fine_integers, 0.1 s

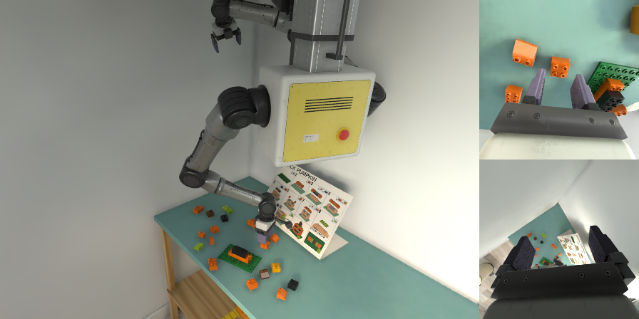R 548 118 806, 45 -27 -85, -2 -95 30, 94. L 141 63 53, 0 0 -100, -66 76 0, 46. Base. Camera -818 513 947, 85 -29 -44, -31 -95 2
54812,11817,80611,27630,757,6654,9400,14117,6313,5252,10984,-29428,-59,4592,0,0,0

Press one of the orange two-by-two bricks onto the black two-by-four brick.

54807,11812,80607,27630,756,6656,9400,14141,6421,2852,11104,-29335,55,4592,-14,-8,1
